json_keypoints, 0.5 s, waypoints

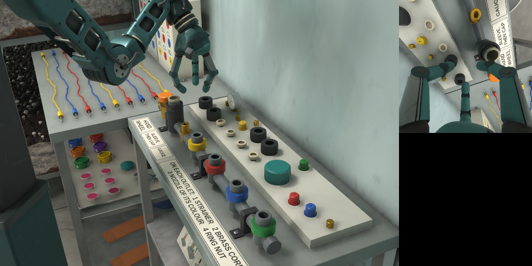R 501 -173 992, 0 0 -100, 25 97 0, 51, tips 0 -34 152, 29 17 153, -29 17 153. Base. Camera -560 -566 1468, 82 30 -48, 32 -95 -5
{"arm": {"points": [501.2, -173.3, 1111.5, 492.0, -207.2, 991.4, 509.9, -138.8, 991.6], "thumb": [0.0, -33.8, 151.9], "index": [29.2, 16.8, 152.7], "middle": [-29.0, 16.8, 152.6]}, "base": [0.0, 0.0, 0.000]}

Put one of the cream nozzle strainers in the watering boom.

{"arm": {"points": [490.5, -238.1, 1077.8, 470.7, -267.4, 957.8, 510.7, -208.9, 957.8], "thumb": [0.0, -33.1, 151.9], "index": [29.2, 16.6, 152.5], "middle": [-29.1, 16.6, 152.5]}, "base": [-0.2, 0.0, 0.001]}
